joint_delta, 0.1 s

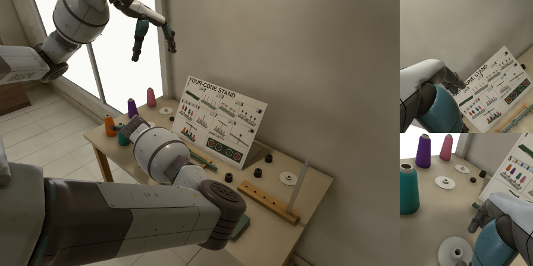R joints 72 9 -94 97 23 -62 73, 527 294 47, -9 15 -99, 87 50 0, 36, tips 22 19 144, 23 95 142, 8 54 93. L joints 67 51 -23 129 56 -109 45, 599 272 481, 0 0 -100, -100 0 0, 119, tips 21 14 152, 30 -130 154, 6 -130 154. Torso joints 521. Base. Camera 204 -492 789, 49 62 -61, 79 -61 1

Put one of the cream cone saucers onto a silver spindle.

R488501499486494525499490t502507489i502491493m500500500 L499500501500501500500500 B500500500
